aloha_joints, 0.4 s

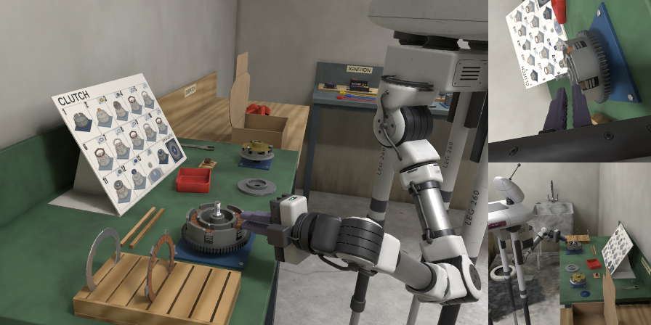R joints -94 39 67 116 70 78 142, 667 93 54, 46 -86 -22, -10 19 -98, 9. Torso joints 601. Base. Camera 954 712 424, -38 -86 -35, -92 38 6
[-1.647, 0.674, 1.177, 2.018, 1.222, 1.365, 2.470, 0.08, 0.601, 0.000, 0.000, 0.000]

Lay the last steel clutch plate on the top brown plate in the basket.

[-1.637, 0.690, 1.170, 2.018, 1.226, 1.360, 2.459, 0.09, 0.601, 0.000, 0.000, 0.000]
